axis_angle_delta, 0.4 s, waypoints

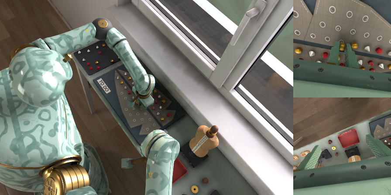R 342 -298 1094, 0 0 -100, 0 100 0, 110. L 480 41 832, 1 1 -100, -18 98 1, 15. Base. Camera 202 -416 1847, 27 42 -87, 90 -44 7

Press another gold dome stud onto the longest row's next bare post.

right position: 0.0 0.0 0.0
left position: -0.1 -0.2 -1.5; gripper: 0.0
base: 0.0 0.0 0.0
